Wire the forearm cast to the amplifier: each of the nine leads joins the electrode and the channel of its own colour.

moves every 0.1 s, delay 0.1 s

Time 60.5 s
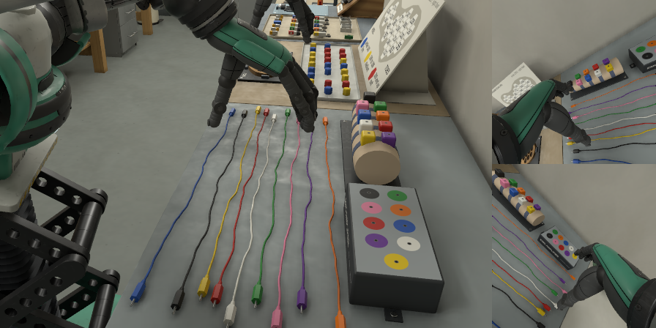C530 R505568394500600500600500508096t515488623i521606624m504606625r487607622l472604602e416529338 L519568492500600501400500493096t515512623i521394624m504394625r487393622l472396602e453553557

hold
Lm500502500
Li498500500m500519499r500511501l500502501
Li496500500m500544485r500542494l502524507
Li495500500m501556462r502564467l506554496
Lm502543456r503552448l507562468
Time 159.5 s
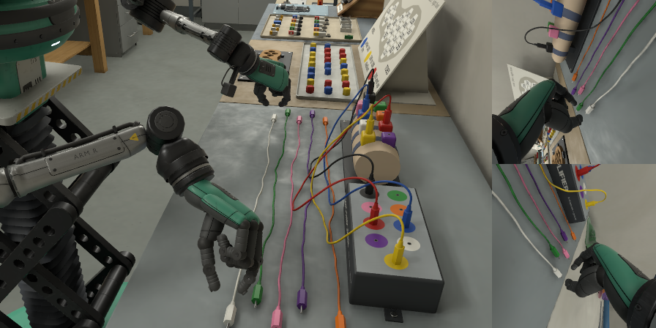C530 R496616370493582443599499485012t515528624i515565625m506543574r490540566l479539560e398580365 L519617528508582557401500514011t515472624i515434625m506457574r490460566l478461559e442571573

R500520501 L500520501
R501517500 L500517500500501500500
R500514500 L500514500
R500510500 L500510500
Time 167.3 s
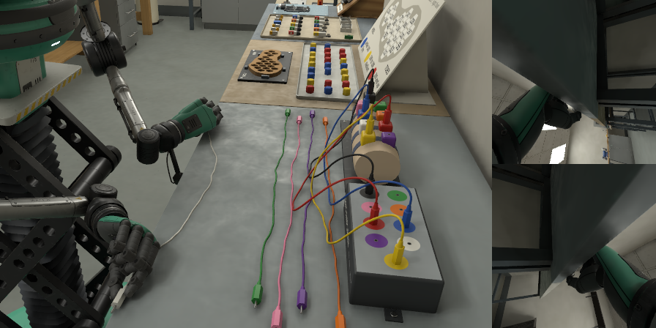C530 R458628379493523403586451483000t515536624i516558625m507543573r490540565l478539559e376593386 L480629531517523596412548505000t515463624i516441625m507456573r490460565l479461559e412595554

Rm500500497r500500497 Li505528486m500500497r500500497
Rm500500497r500500497l501501498 Lm500500497r500500497l501500498
Rm500500497l501501498 Lt507472487m500500497l501500498
Rm500500497r500500497l500500498 Lm500500497r500500497l500500498
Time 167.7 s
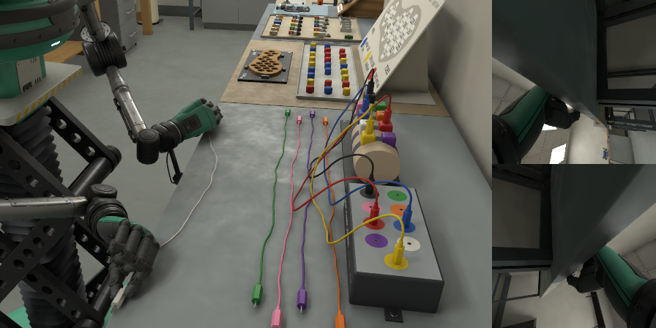C530 R458628379493523403586451483000t515536624i516558625m507544570r490540562l479540556e376593386 L480629531517523596412548505000t513462624i516441625m507456569r490460562l479460556e412595554

Rm500500497r500500497l500500498 Lm500500497l500500498
hold
R501498500501500500500m500500497r500501497l500501498 L500498500499500500500t507472487i505527487m500500497r500499497l500499498
R500490502508499500500 L499491498492501501500e487499503
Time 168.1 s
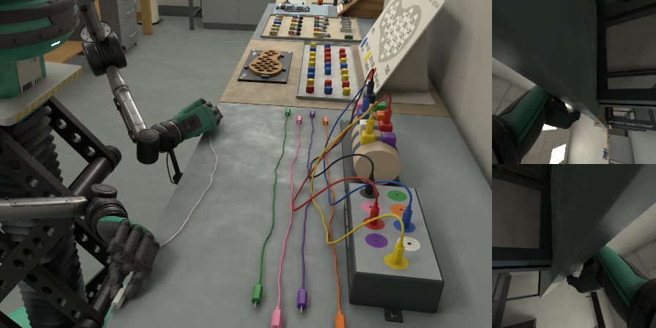C530 R458628379493523403586451483000t515536624i516558625m507544566r491540559l479540553e376593386 L480629531517523596412548504000t513462624i516441625m507456566r490460559l479460554e412595554

R500481504515498499500 L498481496485503502500e475498505
R503475507520497498500m500501498r499501499l500501499 L501472492481504503500t507472487m500499498r500499499l500499498e469498503
R508474508520497497500t503517494i503484494e490494495 L505467488480504503500e472500496
R514472509520497497500t502515495i502486495r499501499 L510463485480504503500e476504487
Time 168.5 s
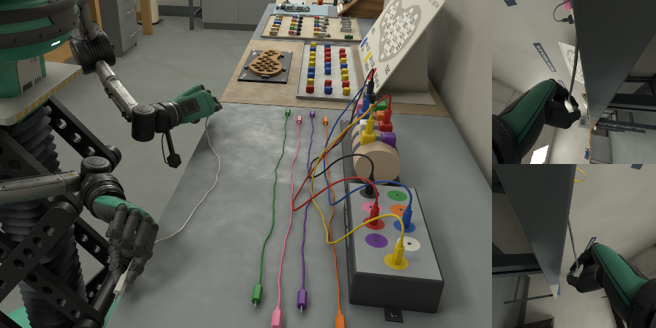C530 R459622381497543410586454475000t515537624i516559625m507544564r490541557l479541552e372590383 L480621528519543588411545498000t514462624i517441625m507456564r490459557l478459552e404594555

R517472510520497498500t502513495i502487495r500502499 L513461483480504503500r499499499e486506484
R519471511520497498500 L514460482481504503500e498506483
R520471510520497498500 L515460481480504503500e508506482
R522472509520497498500 L516463480480504503500e514508478
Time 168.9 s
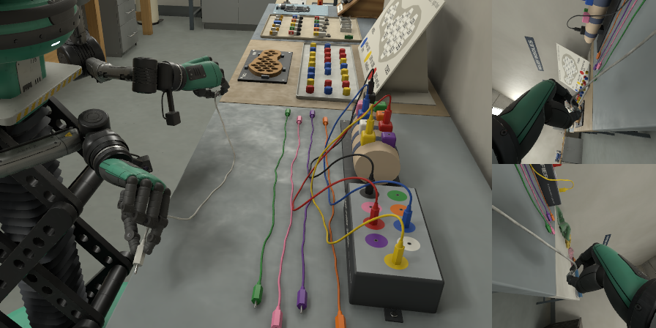C530 R465613385501563423585459468000t515537624i516559625m507545563r490543556l478542551e372590382 L485609522521564574409540491000t515462624i517441625m507455563r490458556l478459551e398596549

R524475508520497498500 L518466479480504503500e519509474
R528477508520497497500 L521469477480504503500e528508472
R531478507520497497500 L525471475480504503500e535505470
R534480506520497498500 L530474472480503503500t507472487r500499499e538503465
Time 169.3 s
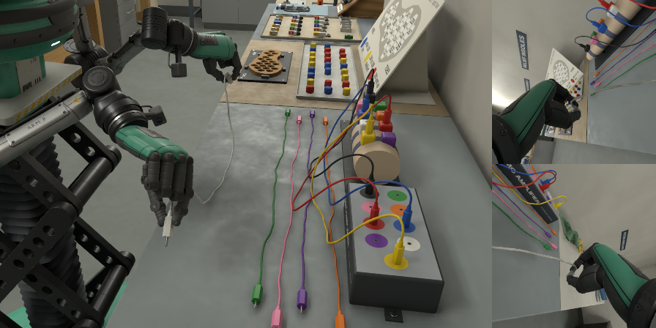C530 R476602390507584446586467460000t515537624i516558625m507545563r490543556l478542551e378593386 L493594511520584550406531485000t515462624i517441625m507455563r490458556l478459551e406599539

R537482505521497498500 L534477469480503503500
R541484504521497498500t503517494i503485494 L537481466480504503500
R543486503520497497500t503520493i503482493 L540485465480504503500e539491467
R545487503519497497500t504523491i504479491 L542487464480504503500e546486483
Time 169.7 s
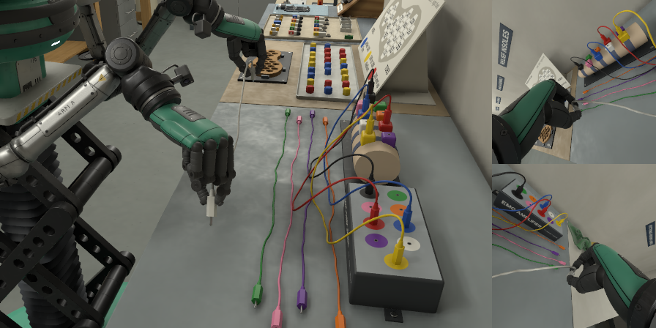C530 R491596393510596472587478456000t515537624i516558625m507545563r490543556l478542551e393597391 L507586498518595524404522483000t517462624i517441625m507455563r490457556l478458551e421599524

R546489503519497497500t504525489i504476489 L542488465480503503500e549483497
R546490503520497497500t504528487i505473487 L542489466480503503500e546480504
R544491503520497497500t504529486i505472486e537489501 L541491467480503503500e541479507
R542493503518497498500e533486493 L538493472482503502500e534480509
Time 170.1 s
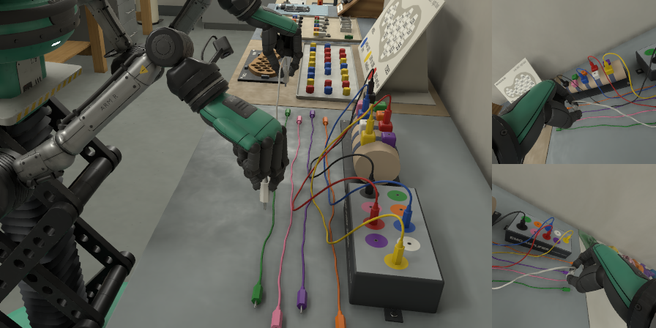C530 R510591395514599500588487455000t515538624i517558625m507545563r490543556l478542551e410596396 L524581482513599497402512483000t517462624i517441625m507455563r490457556l478458551e440593519

R539496502515498498500t505528487e529487495 L534497477484502502500e527483510
R533500502512499498500e523490500 L528500484487501501500e520486510
R526502503509499498500e516492499 L522502489490501501500e514489510
R514502502505500499500e508495496 L513502495494501500500e507494507
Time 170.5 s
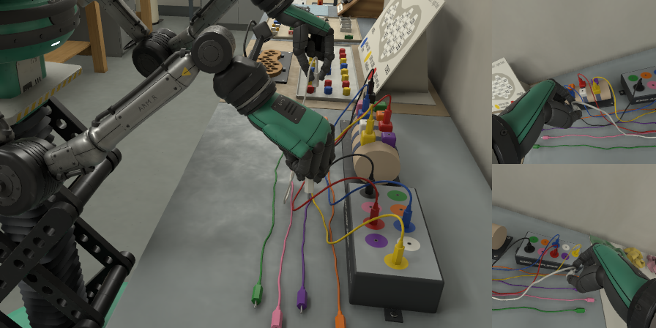C530 R525590397516597520589494455000t515538624i517558625m507545563r490543556l478542551e422590395 L536580473510597477402506484000t517462624i517441625m507455563r490457556l478458551e452585522

L505501499497500500500
R500500499t505525489i504475488m500500499
Rt504517494i502482493l500501499
R500500500500500500500t503512496i501487495
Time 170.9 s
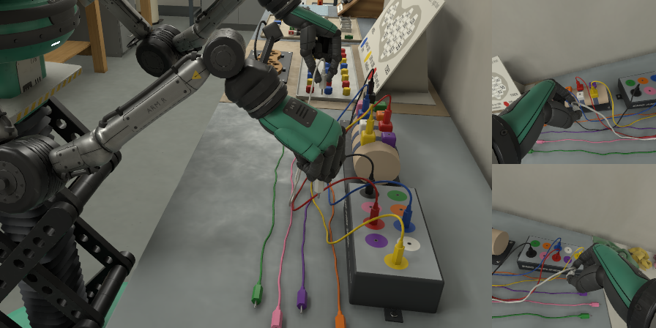C530 R527590397517596523589495455000t515538624i516558625m507545563r490543556l478542551e424589394 L538580472509596473401505484000t517462624i517441625m507455563r490457556l478458551e454584524

hold
hold
L500501501
hold
